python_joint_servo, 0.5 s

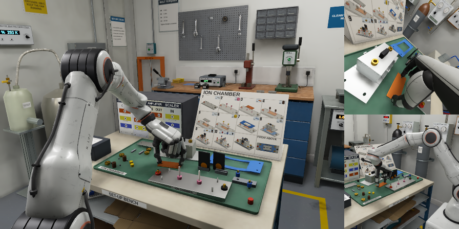R joints -18 32 86 -63 86 89, 676 54 27, 0 0 -100, 16 -99 0, 47, tips 22 19 177, 22 114 178, 9 61 91, -14 58 81, -31 59 74. Torso joints 439. Base. Camera -169 -343 491, 88 40 -27, 40 -91 -3
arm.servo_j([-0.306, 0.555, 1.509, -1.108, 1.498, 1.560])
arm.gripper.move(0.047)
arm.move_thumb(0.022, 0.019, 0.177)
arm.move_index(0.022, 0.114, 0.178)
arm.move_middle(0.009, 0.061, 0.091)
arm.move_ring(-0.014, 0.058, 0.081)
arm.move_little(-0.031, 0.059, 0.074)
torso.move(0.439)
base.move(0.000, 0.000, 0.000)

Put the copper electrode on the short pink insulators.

arm.servo_j([-0.384, 0.549, 1.518, -1.108, 1.550, 1.597])
arm.gripper.move(0.033)
arm.move_thumb(0.022, 0.028, 0.176)
arm.move_index(0.022, 0.104, 0.177)
arm.move_middle(0.009, 0.064, 0.089)
arm.move_ring(-0.015, 0.061, 0.079)
arm.move_little(-0.030, 0.059, 0.072)
